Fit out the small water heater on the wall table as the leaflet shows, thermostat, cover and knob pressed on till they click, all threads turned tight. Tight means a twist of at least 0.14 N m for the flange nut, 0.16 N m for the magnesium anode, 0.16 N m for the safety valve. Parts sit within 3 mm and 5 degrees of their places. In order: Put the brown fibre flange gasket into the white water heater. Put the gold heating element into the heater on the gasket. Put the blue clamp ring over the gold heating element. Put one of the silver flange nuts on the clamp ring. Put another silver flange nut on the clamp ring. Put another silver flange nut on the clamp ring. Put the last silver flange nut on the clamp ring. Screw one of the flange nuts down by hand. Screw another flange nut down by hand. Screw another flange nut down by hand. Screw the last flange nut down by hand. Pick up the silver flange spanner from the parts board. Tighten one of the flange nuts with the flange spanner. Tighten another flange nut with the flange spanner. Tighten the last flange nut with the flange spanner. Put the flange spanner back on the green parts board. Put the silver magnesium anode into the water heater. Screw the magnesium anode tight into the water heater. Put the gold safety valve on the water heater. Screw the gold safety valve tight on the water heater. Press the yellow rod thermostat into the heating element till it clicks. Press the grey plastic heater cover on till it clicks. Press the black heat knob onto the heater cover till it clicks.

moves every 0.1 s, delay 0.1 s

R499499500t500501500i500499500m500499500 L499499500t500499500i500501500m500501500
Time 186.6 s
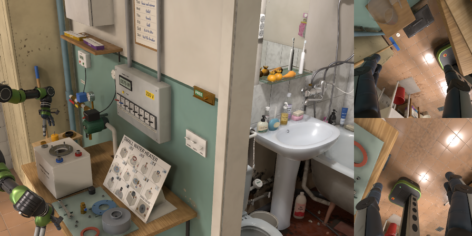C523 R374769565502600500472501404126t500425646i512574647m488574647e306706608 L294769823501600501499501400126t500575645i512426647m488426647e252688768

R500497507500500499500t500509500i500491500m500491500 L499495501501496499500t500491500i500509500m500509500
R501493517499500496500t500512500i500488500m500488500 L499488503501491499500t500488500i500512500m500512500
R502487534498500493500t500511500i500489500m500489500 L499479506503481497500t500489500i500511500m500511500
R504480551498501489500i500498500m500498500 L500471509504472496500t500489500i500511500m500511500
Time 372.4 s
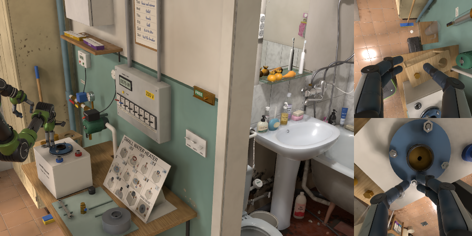C523 R335741717500600500519500402013t500485646i512515647m488514647e330695614 L283720772510594533591478535041t500530646i512472646m488471647e248702667

R499499498500455500500
R499499498500436500500
R499499499501429501500
R499499499501427502500
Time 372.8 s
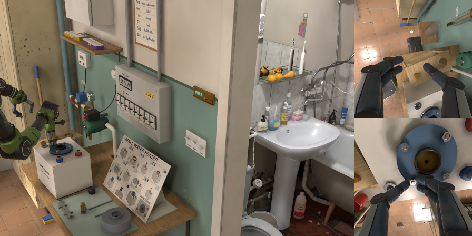C523 R334741716502600499561498421012t500485646i512514647m488514647e332694616 L283720772510594533591478535041t500530646i512472646m488471647e248702667

R499499499501426502500t500505500i500495500m500495500
R499500499500426501500m500494500
R499500498500430501500t500506500i500495500m500494500
R499500498499451501500t500500499i500494500
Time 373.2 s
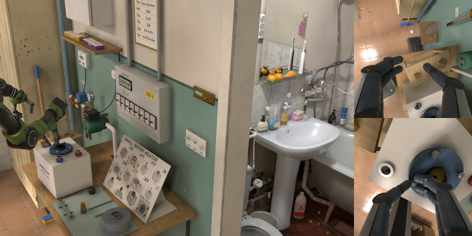C523 R334741716501600501599499490006t500488646i512510647m488511647e336687627 L283720772510594533591478535041t500530646i512472646m488471647e248702667

R499501497499478501500t500502499i500497500m500498499
R500501498499514501500t500509496i500495497m500492496
R500501499500543500500t500517492i500490494m500486493
R501501499500563500500t500522488i500486492m500481491
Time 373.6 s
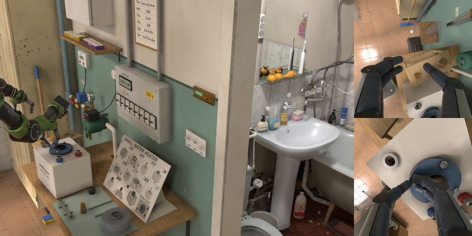C523 R334741716500600500599500510002t500489645i512506646m488510647e337682633 L283720772510594533591478535041t500530646i512472646m488471647e248702667

R501501498500572500500t500519490i500492496m500483492
R501502499501575501500t500511495m500489496
R501502499501576501500t500512494i500494497m500489495
R501502499501576501500t500513494i500493497m500488495
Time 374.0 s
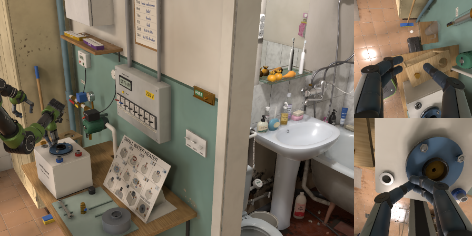C523 R334741717501600499579499439000t500495643i512502643m488506645e335690622 L283720772511594533591478535041t500530646i512472646m488471647e248702667

R501502499501572500500
R500501499502551500500t500508497i500498499m500493497
R500500498502527500500t500498500i500506501m500502499
R499499498502508500500t500490503i500512503m500508501
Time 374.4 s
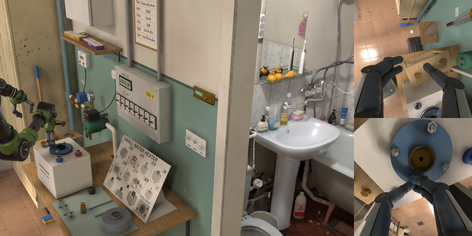C523 R335741717500600499521499402000t500495643i512502644m488506645e331695614 L283720772510594533591478535041t500530646i512472646m488471647e248702668

R499498498501496500500i500513503m500509501
R499498498500476500500t500491502i500513503m500509502
R499498498500454500500t500495501i500505501m500504501
R500498498500438500500t500498500
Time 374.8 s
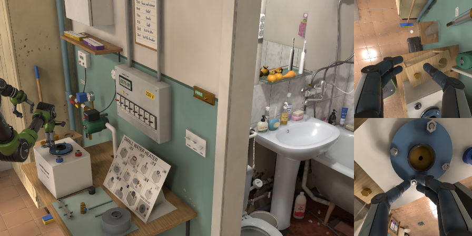C523 R334741716500600500530500405012t500486645i512515646m488514646e330695614 L283720772510594533591478535041t500530646i512472646m488471647e248702668

R500499499501430500500i500499500m500499500
R500499499501427501500
R499499499501426501500t500504500i500497500m500496500
R499500499500426501500t500505500i500496500m500495500
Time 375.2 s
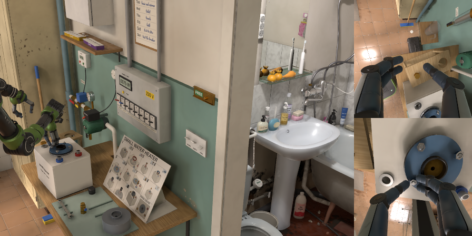C523 R334741716501600500587499451013t500485645i512515646m488514646e334691621 L283720772510594533591478535041t500530646i512472646m488471647e248702667

R499500498500430501500i500496500m500495500
R499500498499451501500t500499500i500495500m500495500
R499500498499478501500t500499500i500495500m500500499
R500501498500514501500i500495500m500501500
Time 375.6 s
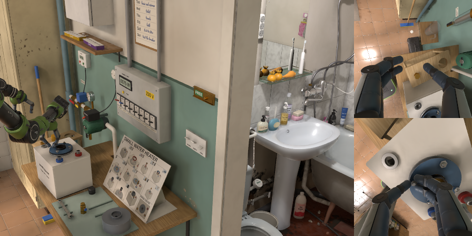C523 R334741716501600501598499518006t500487646i512510646m488510647e337683633 L283720772510594533591478535041t500530646i512472646m488471647e248702667

R500500499500543500500i500495500
R500500499500563500500t500505498i500498499m500496499
R500499499500571501500t500513494i500494496m500489495
R500500498501574501500t500520490i500490494m500482492
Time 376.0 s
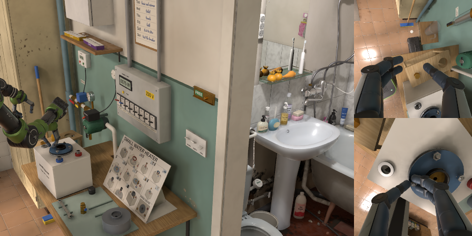C523 R334742717501600500597499475003t500487645i512505646m488511647e336686628 L283720772510594533591478535041t500530646i512472646m488471647e248702667

R500499498501575501500t500519490i500490494m500482491
R501501498501575500500t500512494i500494497m500489495
R500501499501571500500t500509496m500490496
R500500499502551500500t500505498i500499499m500494497
